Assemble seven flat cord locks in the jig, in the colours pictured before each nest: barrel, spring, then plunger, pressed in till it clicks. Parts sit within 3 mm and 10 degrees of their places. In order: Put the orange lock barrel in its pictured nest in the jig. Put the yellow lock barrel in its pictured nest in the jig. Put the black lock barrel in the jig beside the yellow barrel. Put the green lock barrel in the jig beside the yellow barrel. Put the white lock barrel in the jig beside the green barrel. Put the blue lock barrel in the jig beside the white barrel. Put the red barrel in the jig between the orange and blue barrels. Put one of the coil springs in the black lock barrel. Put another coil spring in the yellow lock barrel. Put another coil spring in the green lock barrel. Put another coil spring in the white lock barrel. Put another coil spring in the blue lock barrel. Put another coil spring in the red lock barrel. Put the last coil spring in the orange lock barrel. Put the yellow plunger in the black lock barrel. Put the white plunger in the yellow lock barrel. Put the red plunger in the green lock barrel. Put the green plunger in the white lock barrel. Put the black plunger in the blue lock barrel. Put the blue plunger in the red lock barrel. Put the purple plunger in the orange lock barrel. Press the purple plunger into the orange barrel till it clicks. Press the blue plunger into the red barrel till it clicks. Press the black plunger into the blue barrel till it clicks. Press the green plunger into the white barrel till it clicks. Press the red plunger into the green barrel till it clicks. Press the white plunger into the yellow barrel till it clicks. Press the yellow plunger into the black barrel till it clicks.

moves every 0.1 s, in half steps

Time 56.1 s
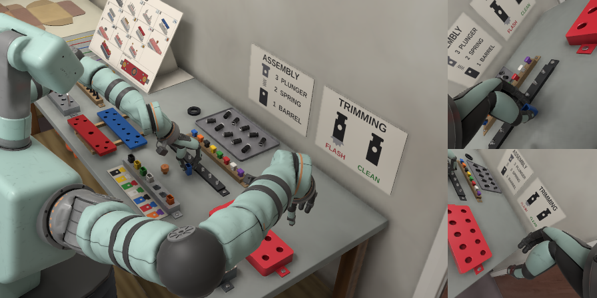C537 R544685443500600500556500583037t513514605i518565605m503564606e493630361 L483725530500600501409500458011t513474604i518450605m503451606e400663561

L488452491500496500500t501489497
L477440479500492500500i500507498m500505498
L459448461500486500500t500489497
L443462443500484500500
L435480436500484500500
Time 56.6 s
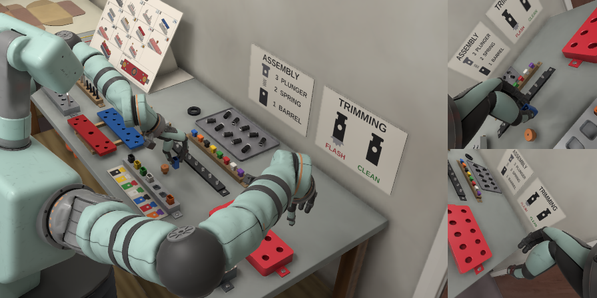C537 R544685443500600500556500583037t513514605i518565605m503564606e493630361 L473712520501600501414501449010t513474604i518450605m503452606e400652560

L435494436498484501500
L445508446498486501500
L459518461
L476524478501496502500
L490524493
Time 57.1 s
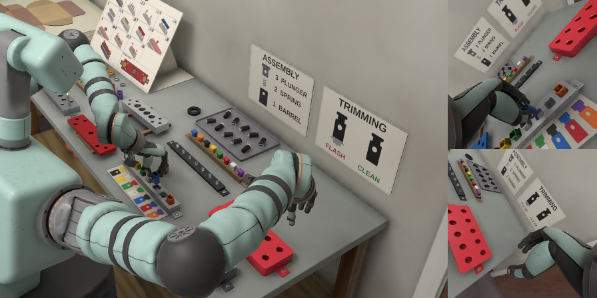C537 R544685443500600500556500583037t513514605i518565605m503564606e493630361 L463717510500600501419501441010t513474604i518450605m503452606e406649556

L496516498
L497506500
L497502500
hold
hold
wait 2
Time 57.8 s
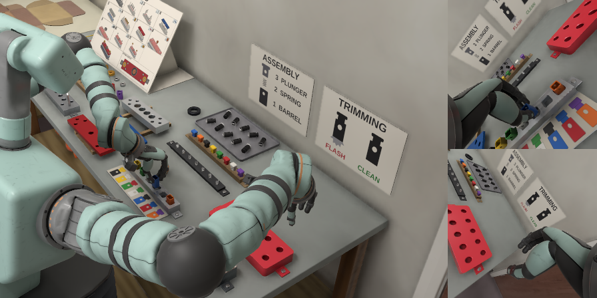C537 R544685443500600500556500583037t513514605i518565605m503564606e493630361 L462719509500600501419500441010t513474604i518450605m503452606e407651556

L498500501498510497500
L501504502498518497500
L498508501499512498500
L497510500499504498500
L497510500
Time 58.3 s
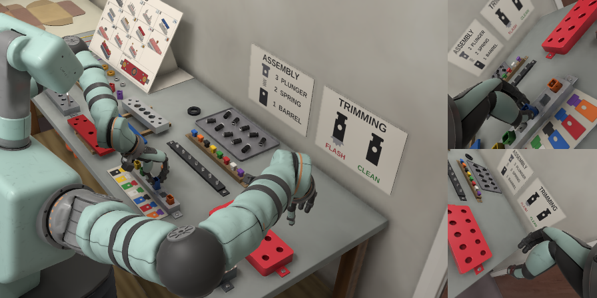C537 R544685443500600500556500583037t513514605i518565605m503564606e493630361 L463721510501600499414501449010t513474604i518450605m503452606e404655558

L497510500
L497506500
L497502500
hold
hold
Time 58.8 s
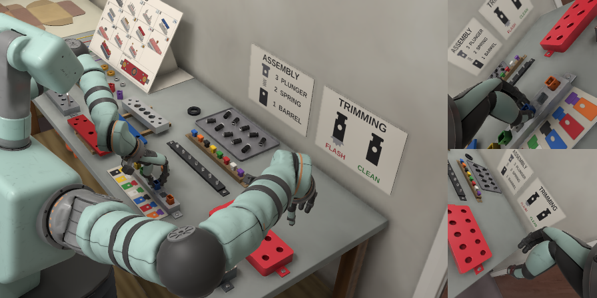C537 R544685443500600500556500583037t513514605i518565605m503564606e493630361 L463723510502600499414501448010t513474604i518450605m503452606e404657559

hold
L497498500t500494499i500503499m500502499
Lt499500500i500501500m500501500
Lt500501500i500499500m500499500
L497498500t500501500i500498500m500498500
Lt500502500i500497500m500497500
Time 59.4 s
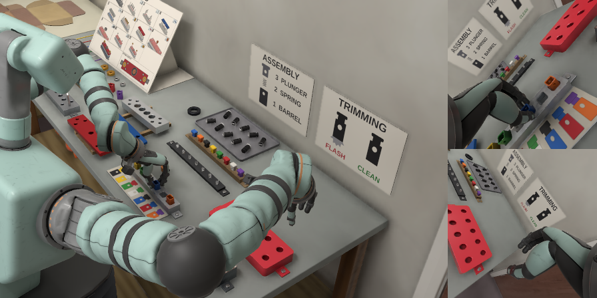C537 R544685443500600500556500583037t513514605i518565605m503564606e493630361 L463723510502600499414501448013t513476605i518449605m503450606e404657559

L497496500t500502500i500497500m500497500
L498484501t500508500i500491500m500490500
L496468505t500509500i500489500m500488500
L486458525500498500500t500507500
L477456549500496500500
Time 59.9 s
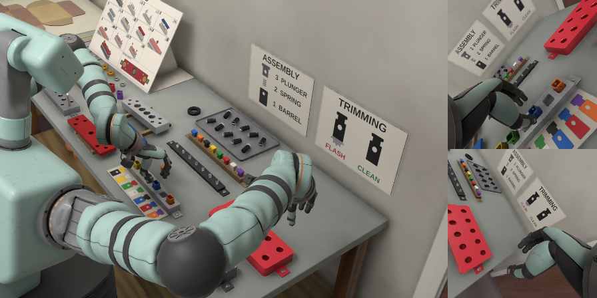C537 R544685443500600500556500583037t513514605i518565605m503564606e493630361 L462718512501600499415501448033t512484605i518438606m503438606e401653560

L469468575500492500500
L462486590500490500500
L460494597500488500500e407492526
L460496597501486502500e410492519
Re507510500 L460496597503484500500
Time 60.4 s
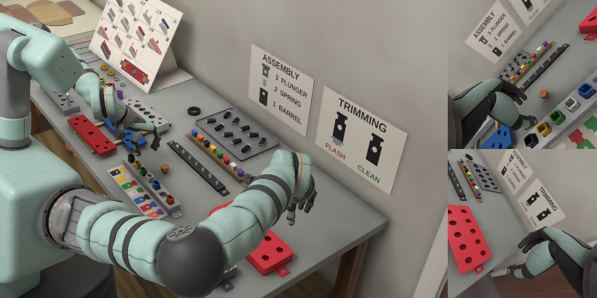C537 R544685443500600500556500583037t513514605i518565605m503564606e493630361 L452714536501600499420501440036t512485605i518437605m503437606e376649568

L460498597502484499500
L460498597500484500500
L460498597501486502500
L460498594501486502500
L460496594501484502500
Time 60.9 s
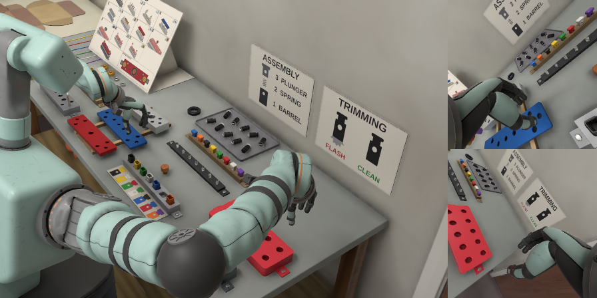C537 R544685443500600500556500583037t513514605i518565605m503564606e493631361 L441714564501600500430500429036t512485605i518436605m503437606e355649568

L460496597500484500500
L460498597502486499500
L461498596503486500500e471496494
L461496596501484502500e482492493
L461496596500484500500
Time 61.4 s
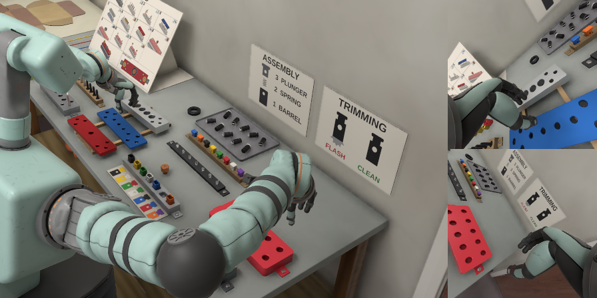C537 R544685443500600500556500583037t513514605i518565605m503564606e493631361 L431714591501600500441500419036t512485605i518436605m503437606e345648565

L461498596502486499500
L460496597503486500500
L460496594501484502500
L460498594501484502500
L461496596503486500500
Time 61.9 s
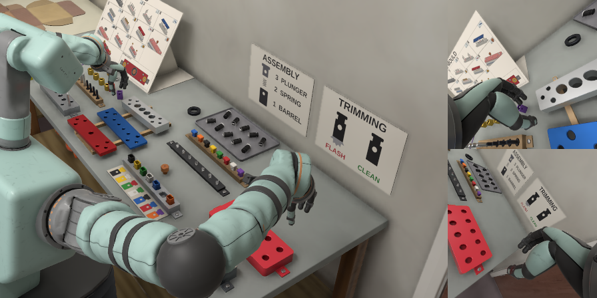C537 R544685443500600500556500583037t513514605i518565605m503564606e493631361 L420714618500600500453500412036t512485605i518436605m503437606e344650565

L463496595502486499500
L464500589502488499500
L469506575503492500500
L475514561501494502500
L486520538
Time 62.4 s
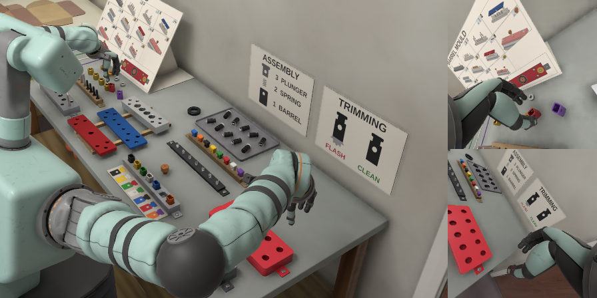C537 R544685443500600500556500583037t513514605i518565605m503564606e493631361 L410716641500600500461500408036t512485605i518436605m503437606e350655568

L494522515
L498514504
L499508498e511500502
hold
L500498497
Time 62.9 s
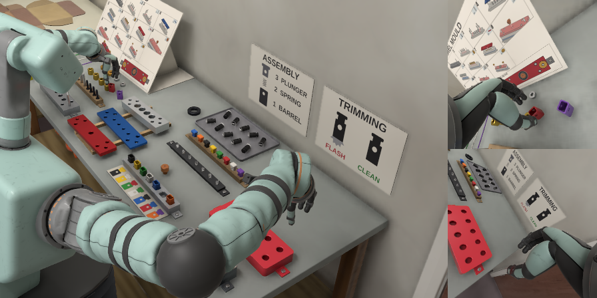C537 R544685443501600500556500583037t513514605i518565605m503564606e493631361 L409720644500600500462500408036t512485605i518436605m503437606e352657568

hold
hold
hold
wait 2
L499496496
hold
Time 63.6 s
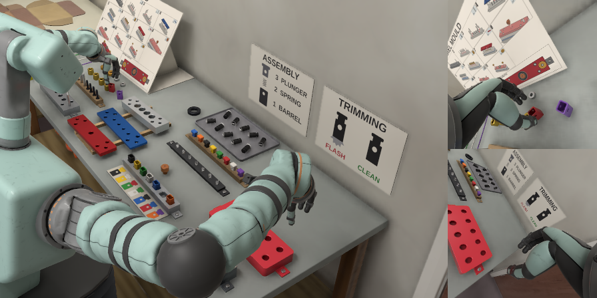C537 R544685443500600500556500583037t513514605i518565605m503564606e493631361 L410720643500600500462500408036t512485605i518436605m503437606e352657568

hold
L499506498t500494500i500503500m501504500
L499516498t500492500i500506500m501506500
L499518498m501506500
L498518497t500494500i500506500m500506500
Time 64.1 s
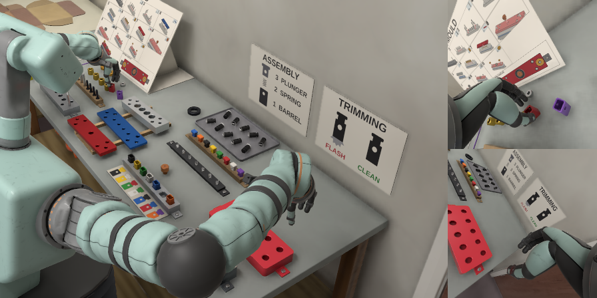C537 R544685443500600500556500583037t513514605i518565605m503564606e493631361 L410724643500600500462500408023t512478605i518442606m504442606e353658569

L498512497t500495500i500506500m500506500
L500506497t500495500i500506500m500506500
Lt500494500i500506500m500506500
Lt500494500i500506500m500506500
Lt500499499i500506499m500502499
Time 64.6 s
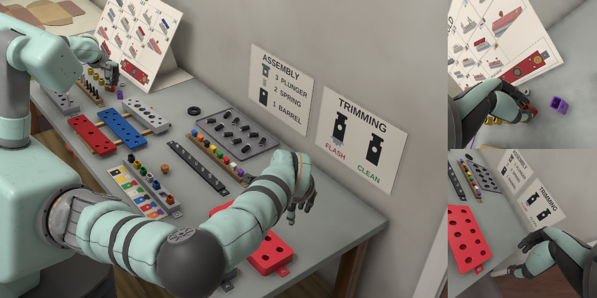C537 R544685443500600500556500583037t513514605i518565605m503564606e493631361 L410725643500600500462500408011t513473606i518449606m504449607e353659569

Lt500495498i500503499m500502499
Lt501490497i499504498m500503498
L499494498t502485495i499505497m500504498
L499484498i499506498
L499468496t501487496i500507498
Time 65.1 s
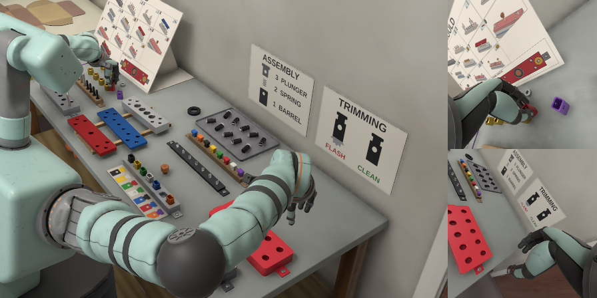C537 R544685443500600500556500583037t513514605i518565605m503564606e493631361 L410724643500600500462500408010t513471604i517448605m503449606e353659569

L504448485t501489497i500508498m500505498
L509436471500502500500i500509497
L520442446499506498500
L530458423499508498500
L533476411500510500500
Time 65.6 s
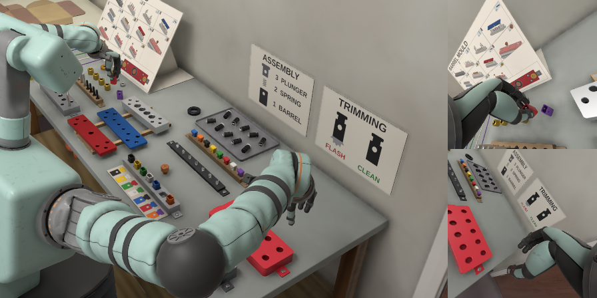C537 R544685443500600500556500583037t513514605i518565605m503564606e493631361 L415711630500600501458501409010t513472605i518450605m503450606e346651566

L537490405500510500500
L537496405498512501500
L537498405497512500500
L537498405497512500500e506490498
L537498405498512501500e513488500
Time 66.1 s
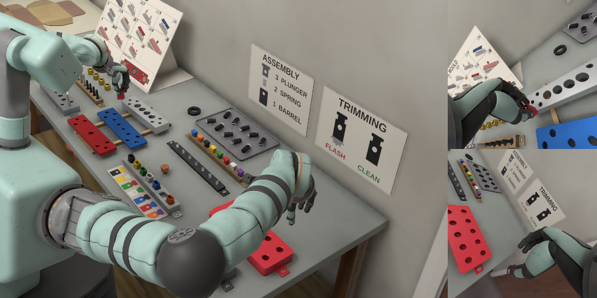C537 R544685443500600500556500583037t513514605i518565605m503564606e493631361 L425710607500600501449501414010t513472605i518450605m503450606e343648565

L537498405500512500500t500488496i500507498
L537500405499512498500
L537498405497510500500
L535498407498510501500
L535498407500512500500
